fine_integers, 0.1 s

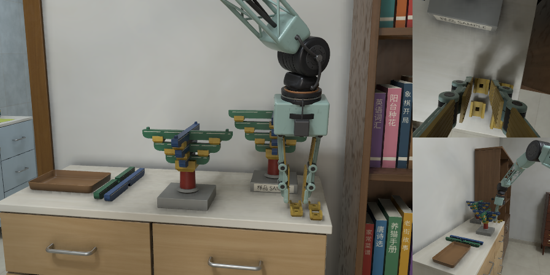R 760 -697 45, 17 1 -98, 7 -100 0, 32. Camera -260 -678 378, 96 19 -19, 20 -98 -1
76025,-69746,4460,-31213,-1100,-2729,3218

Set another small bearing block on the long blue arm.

76020,-69745,3128,-31236,-1099,-2762,3217
